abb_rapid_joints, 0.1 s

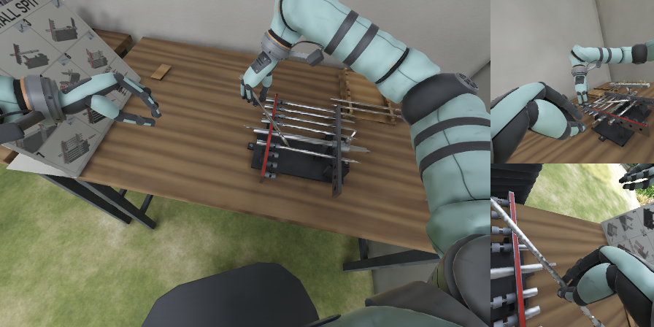R joints 79 56 -48 87 134 -103 -23, 550 -167 143, 11 -17 -98, -18 97 -18, 4, tips 13 29 105, 18 46 105, 3 46 105. L joints 58 68 -34 123 116 -43 27, 449 62 230, -18 -66 -73, -66 63 -41, 3, tips 13 -32 105, 18 -47 105, 3 -47 105. Torso joints 182. Base. Camera 175 -20 484, 50 -17 -85, -25 -97 5
T_ROB_R: MoveAbsJ [79.1,55.8,-48.3,87.2,133.8,-102.6,-23.2], vmax, fine, tool0;
T_ROB_R: g_MoveTo 4.3;
T_ROB_R: Set_thumb [13.1,29.0,104.8];
T_ROB_R: Set_index [18.1,45.9,105.3];
T_ROB_R: Set_middle [3.1,45.9,105.2];
T_ROB_L: MoveAbsJ [58.2,67.6,-33.5,122.7,115.7,-42.8,27.2], vmax, fine, tool0;
T_ROB_L: g_MoveTo 3.1;
T_ROB_L: Set_thumb [12.8,-31.7,104.7];
T_ROB_L: Set_index [18.0,-47.4,105.4];
T_ROB_L: Set_middle [3.4,-47.5,105.1];
Set_torso [181.7];
Set_base [0.0,0.0,0.0];

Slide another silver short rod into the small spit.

T_ROB_R: MoveAbsJ [83.6,47.5,-50.8,83.3,136.8,-108.4,-28.6], vmax, fine, tool0;
T_ROB_R: g_MoveTo 0.1;
T_ROB_R: Set_thumb [13.2,34.5,103.4];
T_ROB_R: Set_index [17.5,42.4,103.9];
T_ROB_R: Set_middle [3.2,43.8,104.3];
T_ROB_L: MoveAbsJ [58.1,67.6,-33.5,122.7,115.7,-42.8,27.1], vmax, fine, tool0;
T_ROB_L: g_MoveTo 3.3;
T_ROB_L: Set_thumb [13.6,-31.7,104.6];
T_ROB_L: Set_index [18.0,-47.3,105.3];
T_ROB_L: Set_middle [3.3,-46.8,105.5];
Set_base [-0.1,0.1,0.0];
